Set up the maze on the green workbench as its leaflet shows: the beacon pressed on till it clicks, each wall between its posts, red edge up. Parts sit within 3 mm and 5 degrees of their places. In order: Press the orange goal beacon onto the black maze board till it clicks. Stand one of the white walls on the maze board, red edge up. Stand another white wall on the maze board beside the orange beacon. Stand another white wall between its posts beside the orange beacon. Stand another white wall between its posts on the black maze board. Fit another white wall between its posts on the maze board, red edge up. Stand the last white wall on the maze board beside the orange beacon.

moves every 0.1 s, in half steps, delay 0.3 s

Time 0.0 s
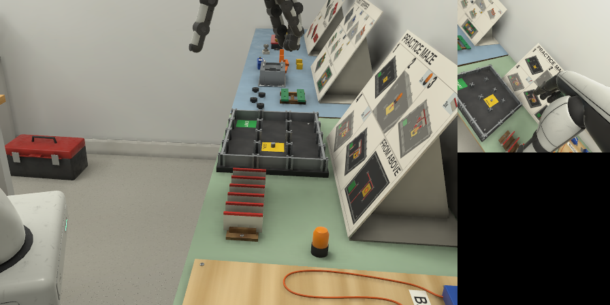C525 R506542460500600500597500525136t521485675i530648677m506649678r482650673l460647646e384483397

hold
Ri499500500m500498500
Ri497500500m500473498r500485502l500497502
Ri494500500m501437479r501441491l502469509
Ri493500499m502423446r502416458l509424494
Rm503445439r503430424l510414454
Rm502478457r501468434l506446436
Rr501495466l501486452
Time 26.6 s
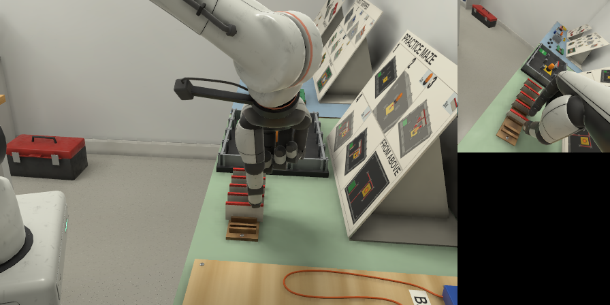C525 R511594418500600500510500600002t522549677i523583678m509562605r486557594l469556584e422485400

R498524499
R500528500
R500524500
R497514501498500499500
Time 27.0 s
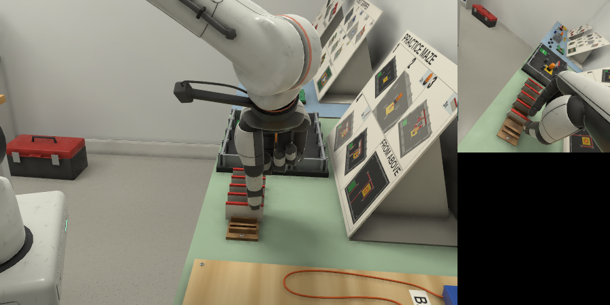C525 R511595419500600500510500600002t522549677i523583678m509562605r486557594l469556584e423485400

hold
hold
R498498499
Rt500504500i500497500
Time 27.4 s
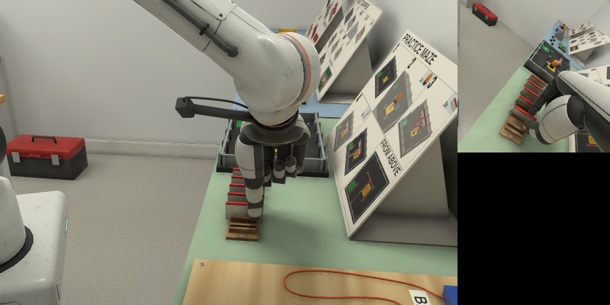C525 R511601419500600500510500600002t522549677i523583678m509562605r486557594l469556584e425486400

Rt500506500i500495500
R499500502i500495500
R500500504t499506500i500495500
R500498504t500505500i501494500
R499498502t500504498i501495498r500500499
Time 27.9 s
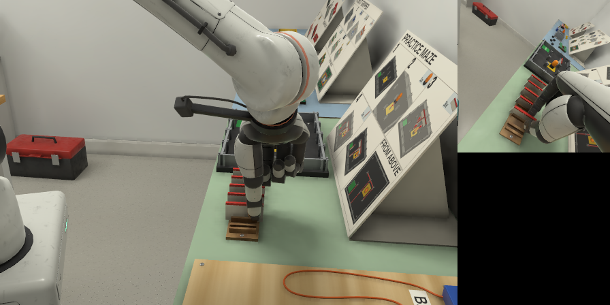C525 R511601419500600500510500600000t522552677i523581678m509562605r486557594l469556584e425486400

R497494501t501510495i502489495m500500496r500500496l501500497
R498472499t502518493i503483493l501501496
R500446500500502500500t502519493i503483493m500500495r500500496
R499432502496514500500t502518494m500500495r500500496l501501496
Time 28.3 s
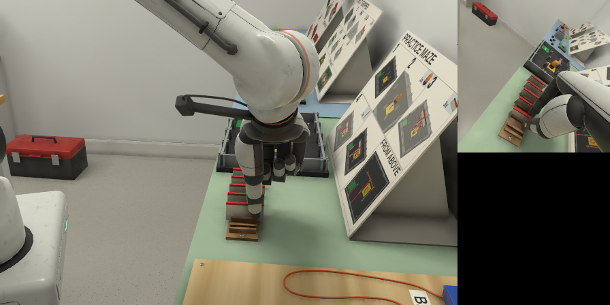C525 R511601419500600500510500600000t521555678i523578679m509562605r486557594l469556584e425486400

R499436506491524500500t502517494i503483493r500500496
R505450519487532499500m500500496r500501496l500501497
R510472533487534501500m500500496r500501496l500501497
R514486548488534501500
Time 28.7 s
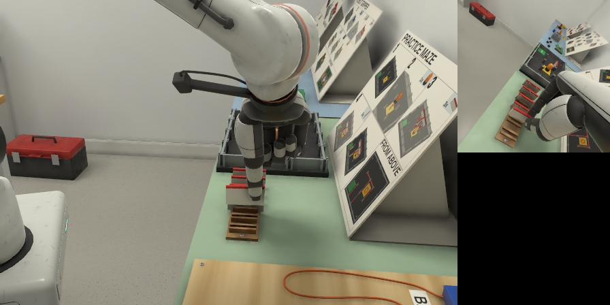C525 R511591419500600499514501599000t522557676i523577678m509562600r486557589l470557580e419484401

R518496558489536500500m500500496r499501496l500501497
R519500561489536500500m500500496l500501497
R519500561492536499500
R519498561495536498500m500501497r500502498
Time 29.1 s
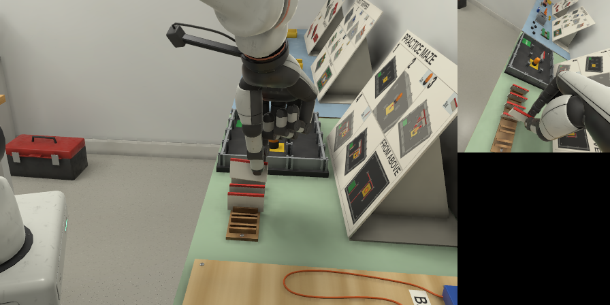C525 R513584426497599490538511592000t522557676i523577678m509562595r486558584l470558576e410483404

R517500560496536498500
R518500563497538497500
R520500559498536495500
R521498562498536495500
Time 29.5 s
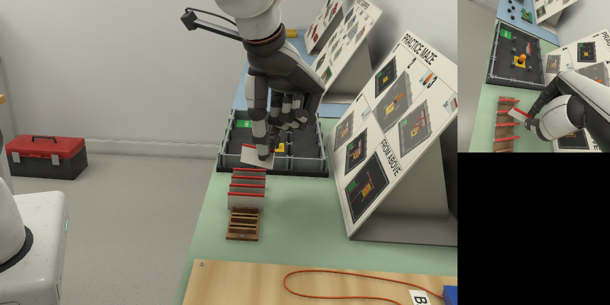C525 R517584438492598484561518577000t522557676i523577678m509563591r486559581l469559573e409483406

R519500561501538494500
R517500560501536492500
R517500560502536490500
R517500560502536490500
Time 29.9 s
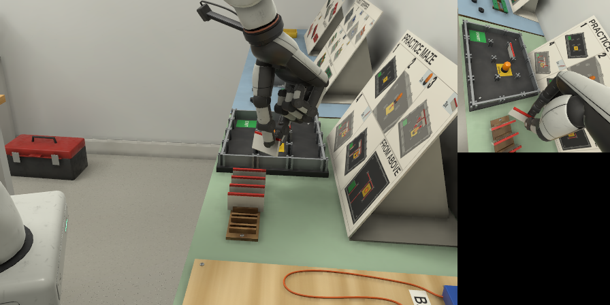C525 R521584452488598484580518556000t522557676i523577678m509563590r486560580l469559573e412483408

R518500558501536487500
R516500557502536486500
R514500557500534485500
R514500558500534485500
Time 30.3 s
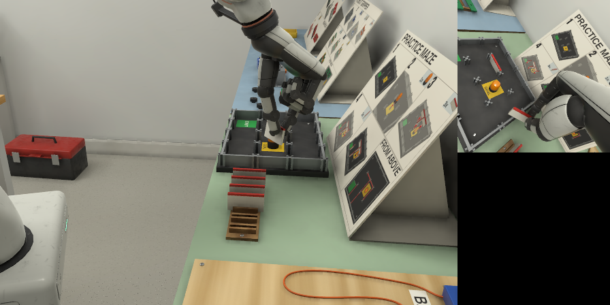C525 R525584463490599488593514535000t522557676i523577678m509563590r486560580l469559573e415484412

R514500557500534485500
R514502552498532484500
R513506549496530483500
R508518536497522488500t504517494m500501499r499501499
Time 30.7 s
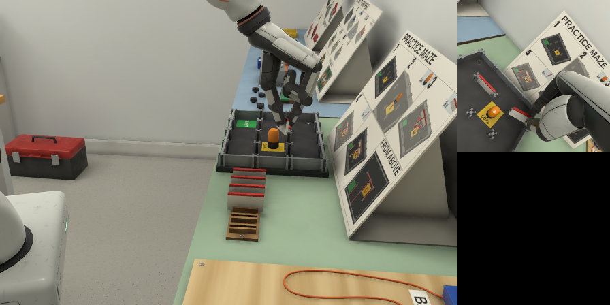C525 R529584476496600491599505509000t522557676i523577678m509563590r486560580l469559573e419485419

R504526521499512493500
R501520507
R500506500
hold
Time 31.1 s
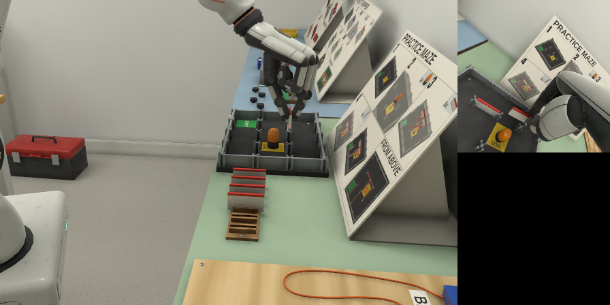C525 R533586488506599490599493484000t522557676i523577678m509564589r486560580l469559573e424489428

hold
hold
hold
hold
